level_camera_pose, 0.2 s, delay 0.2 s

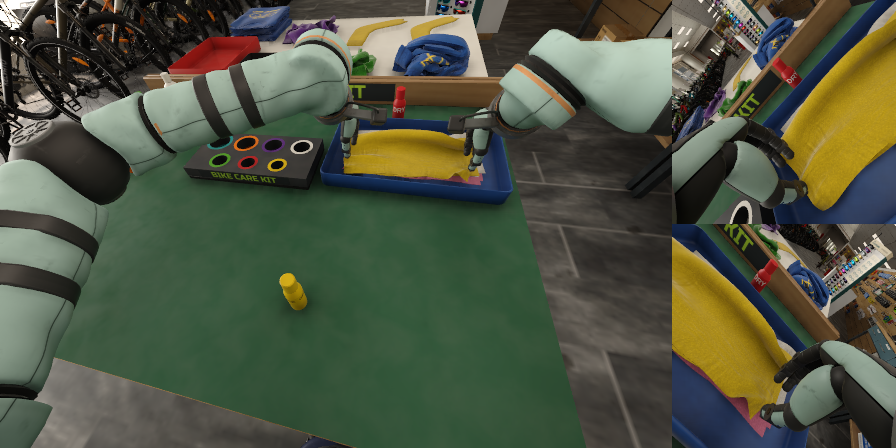R 214 311 371, 0 100 2, 22 -2 98, 26, tips 12 20 105, 18 59 105, 3 59 105. L 0 311 431, 0 100 2, -21 2 -98, 27, tips 12 -20 105, 18 -59 106, 4 -59 105. Base. Camera 358, -7 79 61, 100 9 0
R554578343500600502522498598026t500500500i500500500m500500500 L500578358500600502479502402027t500500500i500500500m500500500 B500500500

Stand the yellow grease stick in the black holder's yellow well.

R553569341500600500522500598033t500497500i500503500m500503500 L499569355500600500479500402033t500503500i500497500m500497500
